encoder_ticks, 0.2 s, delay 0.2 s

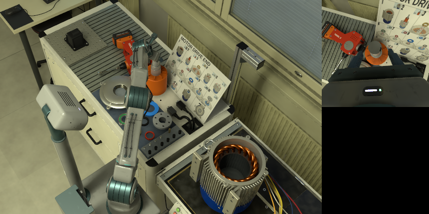R joints -37 44 16 63 -35 46 42, 624 499 273, 53 21 -82, 37 -93 0, 75. Torso joints 597. Base. Camera -273 -620 1798, 38 45 -81, 78 -63 2
1625,2548,2227,2766,1650,2567,2528,75,597,0,0,2048

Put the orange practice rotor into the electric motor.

1626,2622,2223,2689,1648,2562,2508,75,597,0,0,2048
